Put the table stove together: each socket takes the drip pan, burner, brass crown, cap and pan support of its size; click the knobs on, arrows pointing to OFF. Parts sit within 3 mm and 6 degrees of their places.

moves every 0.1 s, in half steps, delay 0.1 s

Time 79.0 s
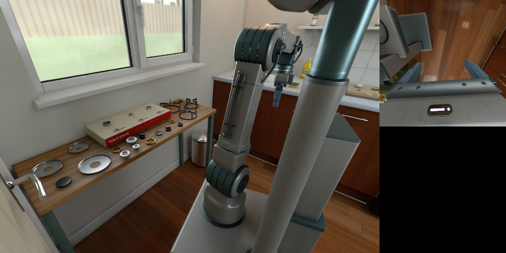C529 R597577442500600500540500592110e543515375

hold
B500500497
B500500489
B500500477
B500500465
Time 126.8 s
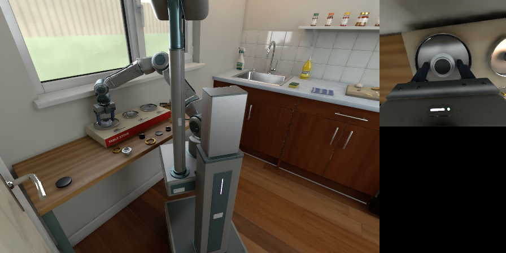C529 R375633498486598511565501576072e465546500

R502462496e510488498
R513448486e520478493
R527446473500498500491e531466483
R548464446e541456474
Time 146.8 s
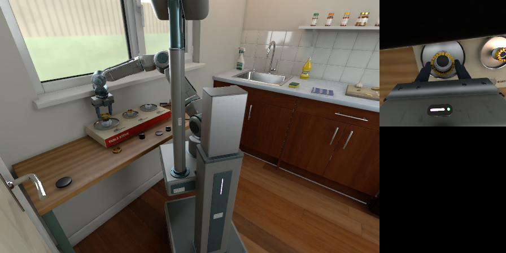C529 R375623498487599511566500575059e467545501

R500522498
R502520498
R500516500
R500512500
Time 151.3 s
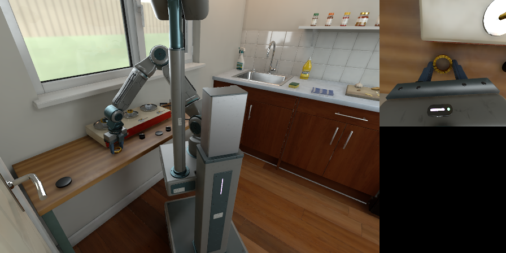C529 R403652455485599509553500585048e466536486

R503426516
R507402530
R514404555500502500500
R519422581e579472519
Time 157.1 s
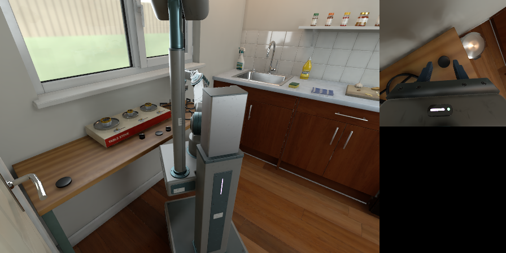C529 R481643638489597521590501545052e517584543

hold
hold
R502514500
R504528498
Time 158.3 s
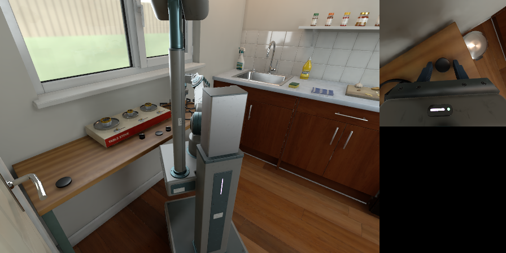C529 R481652637489597521590500544052e519586544

hold
hold
hold
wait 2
R498482496
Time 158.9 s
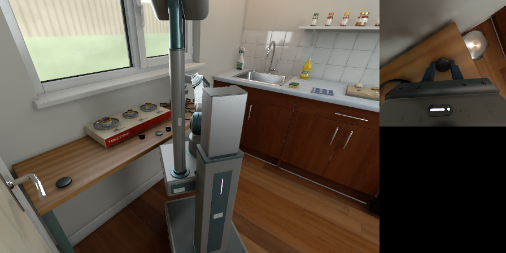C529 R481652637489597521590500544036e519586544

R492460488
R478440461500498500500
R461432434
R447432416500498500500e528410461
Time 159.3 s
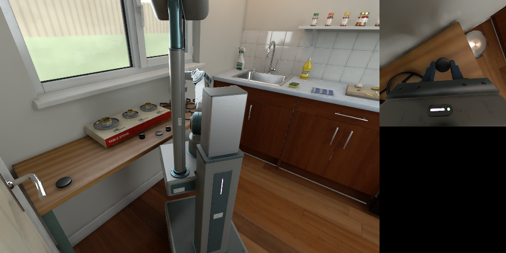C529 R477641629489597522590500544036e522573539

R440442408500496500500
R438456403
R436466399498496500500
R434470397
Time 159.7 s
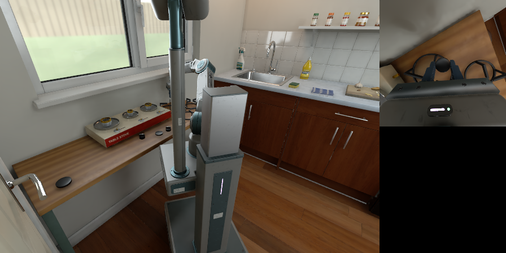C529 R464631608489597522589499546036e524556530

R430472399500496502500e490444460
R428472399500496502500e486452461
R430474401498496500500e477456463
R426474401498496500500e469458463
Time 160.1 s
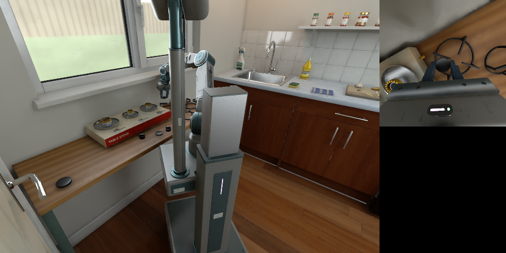C529 R449625586488597521587500549036e521544521

R426476401e465462463
R424478403500498500500e463468467
R422482403498496500500
R420486405498496500500
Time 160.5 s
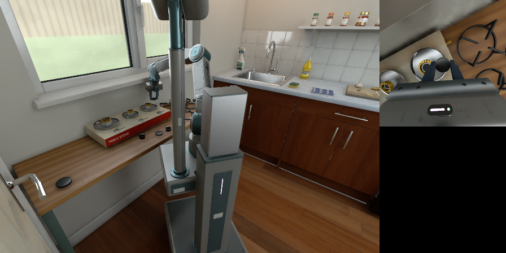C529 R432621565488597521586500550036e512537513

R420488405500496502500
R418490405500496502500
R420490407e449496484
R423492415498498500500
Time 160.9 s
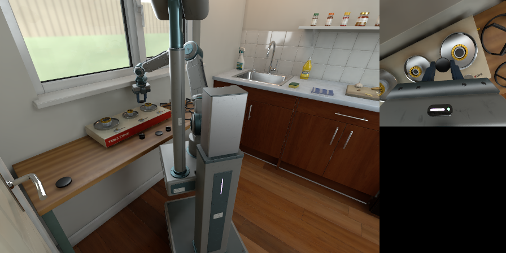C529 R415618544487597521585500552036e501534508

R431492423500496500500
R448494442
R467494465
R486498487
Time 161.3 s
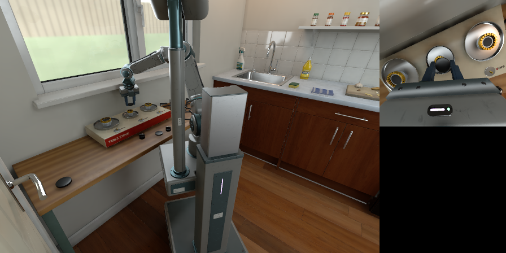C529 R403617532487597521584500554036e493534505

hold
hold
hold
R500514500498500500500
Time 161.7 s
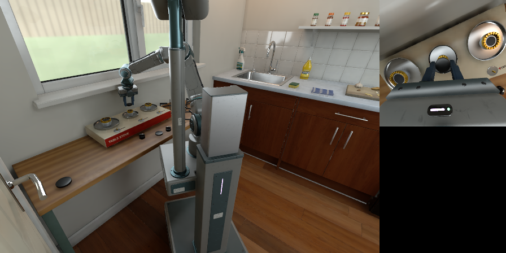C529 R403617531487597521584500554036e492534505

R500528500
R498534500
R500532500
R500526500
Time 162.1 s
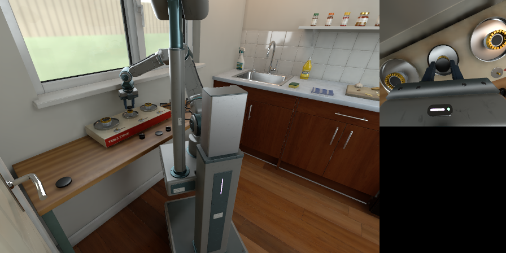C529 R402624531487597520584501554036e491536507

R500518500e498510512
R500510498e500508510
R500506500500500500514e498504504
R500506500
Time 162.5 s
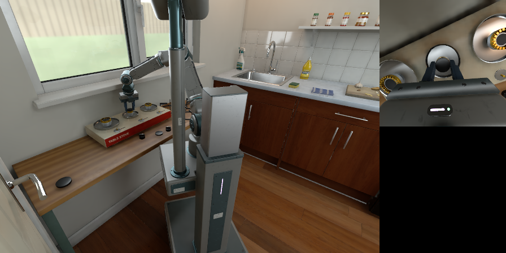C529 R402626531487597520584500554036e490537508

hold
hold
hold
hold
R500480498
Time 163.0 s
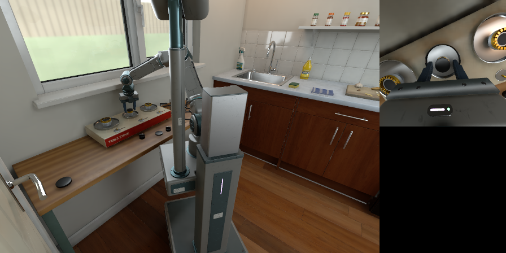C529 R402627531487597520584501554050e490538508

R498462492
R493456470500498500500
R484462443498496500524
R476480411498494498500
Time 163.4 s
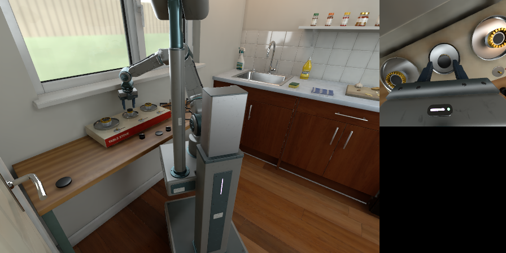C529 R401620527487597519584501554050e491534504

R470502391498492498500e471492471
R469514383500492498500e465496473
R469514383498492500500e461498470
R469514381498492500500e457502470
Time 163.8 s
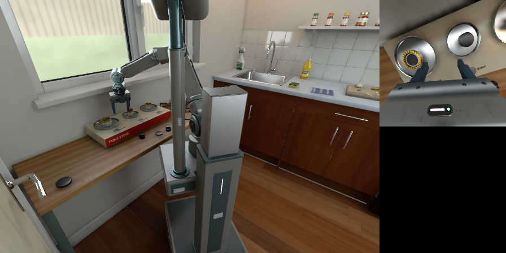C529 R395620504487597518581500559074e483533497

R469518381498492500500e453506470
R469520381498492498500e447510470
R469520383498492498500e445514468
R471522383498492500500e443516466
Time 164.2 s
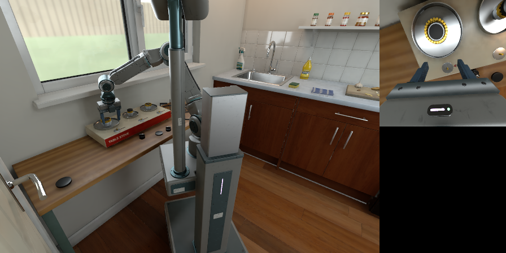C529 R388624478487598516577500564074e472535490

R471522383498492500500e441520464
R469520383498492500500e438524459
R469522383498494498500e438528455
R471524383498494498500e438532452
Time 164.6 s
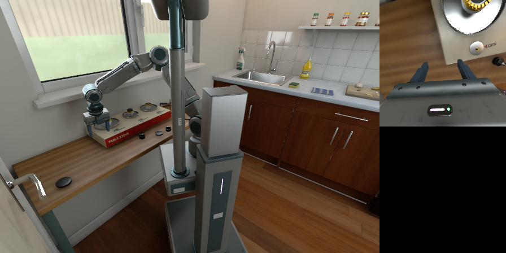C529 R381629452486598514573500568074e459540481

R471526385500492500500e438536448
R471526385500492500500
R471528385498492500500
R473530385498492500500
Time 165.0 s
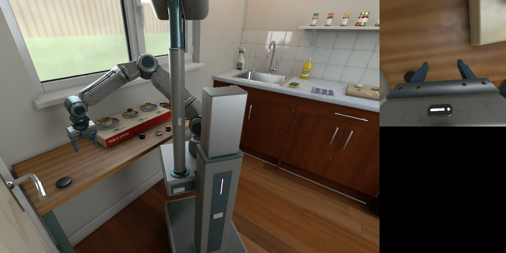C529 R375634427487598513569500572074e446548468

R472528387498492500500
R472526395500494498500e455554430
R476524405500494500500e460554436
R483518431e476538451
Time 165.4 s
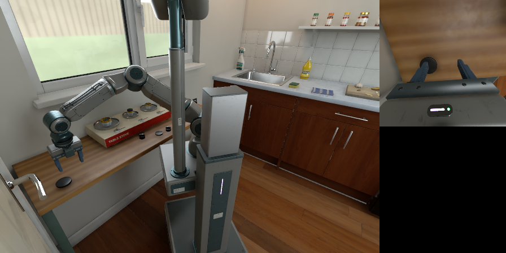C529 R368640403487598512566499576074e436560453

R490510458498496500500
R495504482
hold
hold
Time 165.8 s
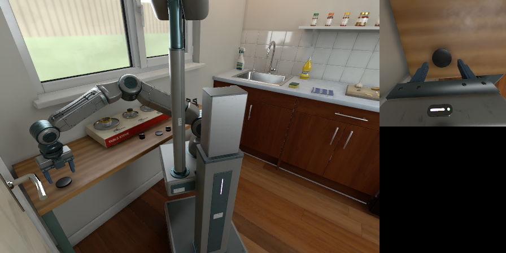C529 R366643395487599511564500577074e434563448

hold
R496504502
R494510504
R494520504
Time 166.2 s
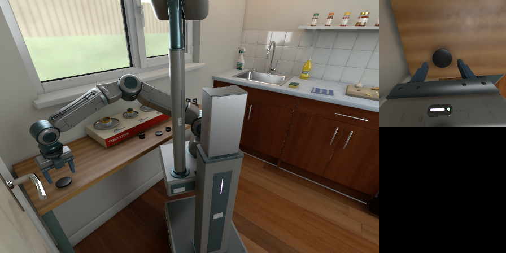C529 R366643395487599511564500577074e433564448

R494526502
R496530502
R500528502
R502522500
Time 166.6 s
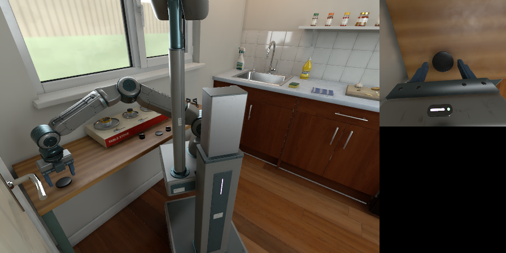C529 R365649396487599511564500577074e432566448

R500514500
R500508500
hold
hold
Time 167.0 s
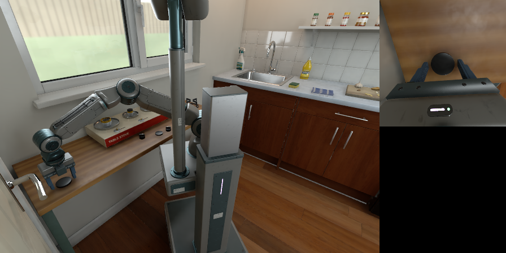C529 R365652396487599511564500577074e431567448

R500498500500500500476
hold
hold
hold
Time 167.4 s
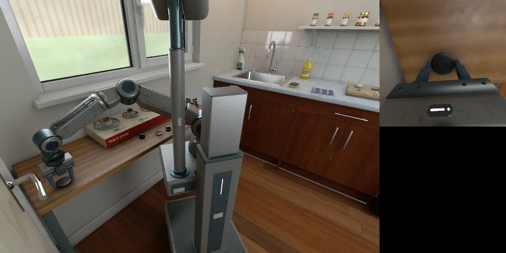C529 R365652396487599511564500577058e431567448

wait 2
R502482506
R503464516
R506450546
R507448578e526456561
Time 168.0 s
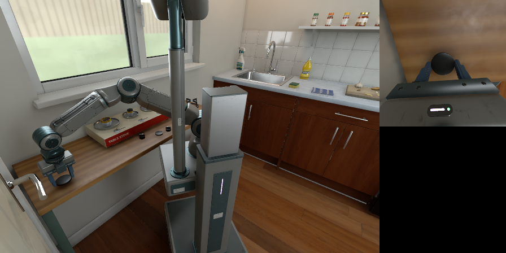C529 R365647398487599511564500577058e434563451

R508452604500502500500e531456577
R511462615e537458580
R513466615e541462576
R513466617e543466572
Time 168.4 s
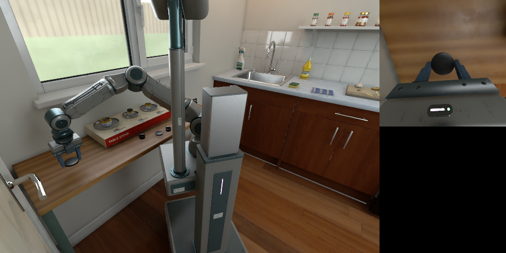C529 R367638421487599511564500577058e442553468

R511466619e545470568
R511466619e546472564
R511466617500502500500e546476560
R511466617e546480556
